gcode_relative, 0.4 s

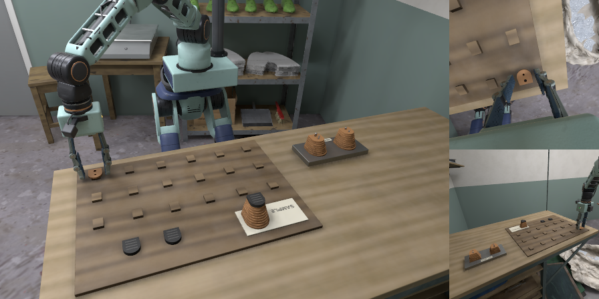R 508 -413 859, 1 0 -100, 0 -100 0, 53. Base. Camera 1287 -323 1407, -78 29 -56, 33 94 2

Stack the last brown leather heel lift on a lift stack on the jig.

G91 G1 X0.0 Y0.0 Z0.0 A0.0 B0.0 C0.0 S29.6
